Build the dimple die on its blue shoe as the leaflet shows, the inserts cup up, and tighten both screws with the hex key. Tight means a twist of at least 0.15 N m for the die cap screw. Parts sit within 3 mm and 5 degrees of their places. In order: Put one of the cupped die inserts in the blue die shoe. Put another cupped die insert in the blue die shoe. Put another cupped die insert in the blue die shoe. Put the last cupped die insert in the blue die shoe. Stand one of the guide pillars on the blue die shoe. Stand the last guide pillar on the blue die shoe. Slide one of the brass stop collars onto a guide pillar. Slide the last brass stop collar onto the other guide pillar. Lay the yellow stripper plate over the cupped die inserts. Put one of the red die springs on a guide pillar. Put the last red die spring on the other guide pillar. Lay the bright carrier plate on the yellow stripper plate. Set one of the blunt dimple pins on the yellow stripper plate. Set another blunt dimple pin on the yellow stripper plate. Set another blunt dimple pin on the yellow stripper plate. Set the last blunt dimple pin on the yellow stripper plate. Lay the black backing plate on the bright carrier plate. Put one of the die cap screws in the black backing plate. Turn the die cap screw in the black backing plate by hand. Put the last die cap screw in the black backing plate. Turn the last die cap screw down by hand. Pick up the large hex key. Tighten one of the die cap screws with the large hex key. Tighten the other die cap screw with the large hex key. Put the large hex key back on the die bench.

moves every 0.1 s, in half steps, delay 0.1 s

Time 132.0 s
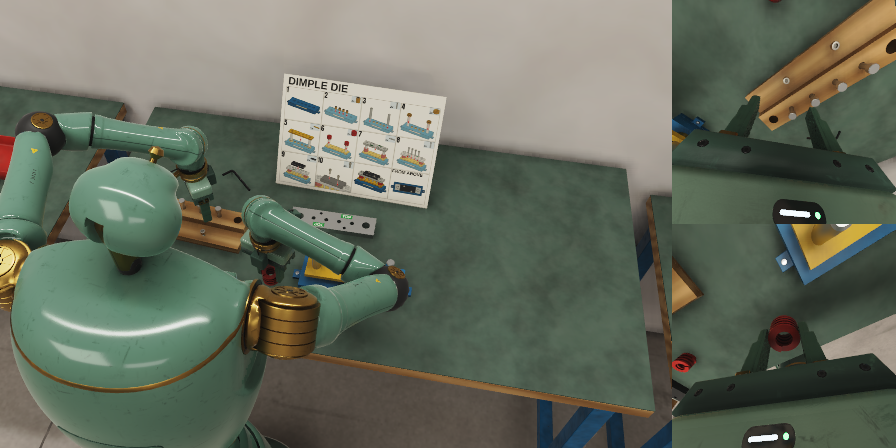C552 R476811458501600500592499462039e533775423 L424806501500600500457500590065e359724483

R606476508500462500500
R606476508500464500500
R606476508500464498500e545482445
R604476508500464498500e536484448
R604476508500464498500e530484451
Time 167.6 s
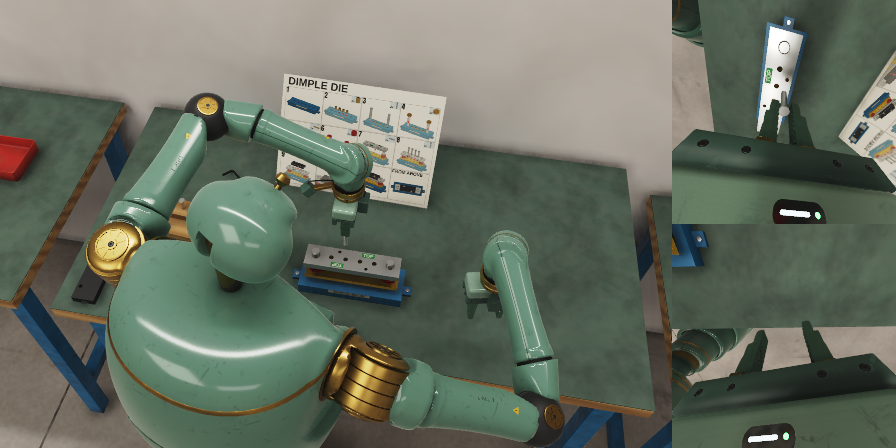C552 R582797422501600498600499503049e588763354 L516787468498600500520501598015e447714483

L578520467
L548532481
L521538494
L504524500
L498508502
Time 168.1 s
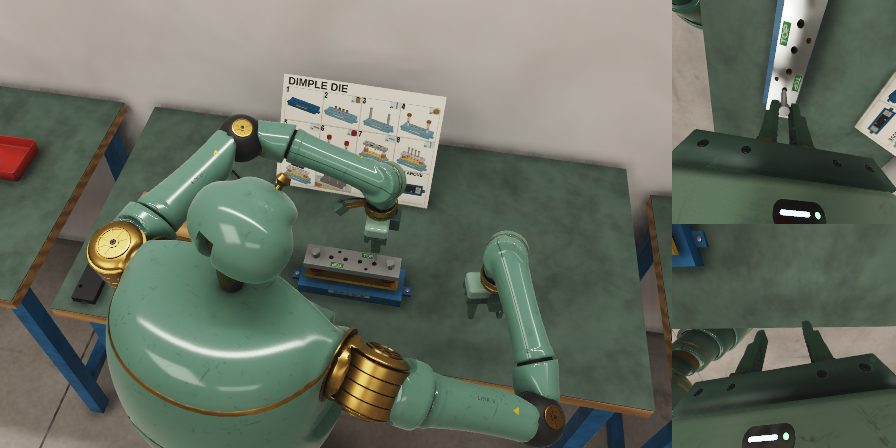C552 R582797422501600498600500503049e588764354 L527795463499600500519500598015e458721477

hold
hold
L500500500
hold
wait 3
L498506500e500494498
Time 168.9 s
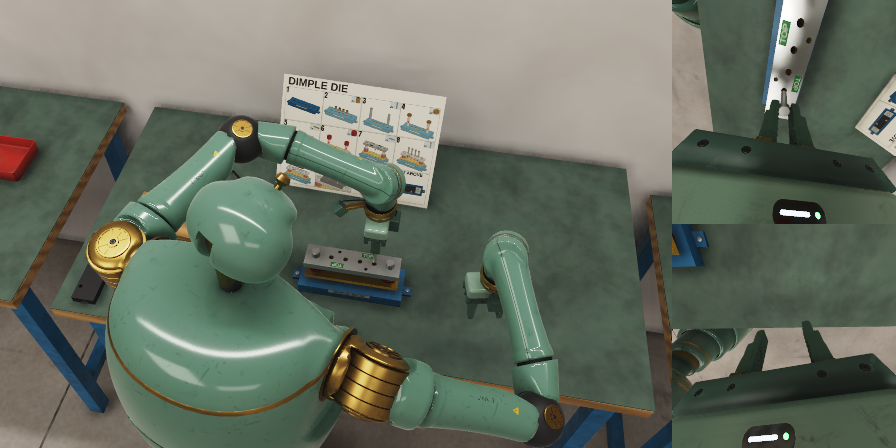C552 R582797422500600498600500503049e588764354 L527795464499600500520500598015e458721477

L498512500e502500498
L500512498
L500512498
L500512500
L498510500
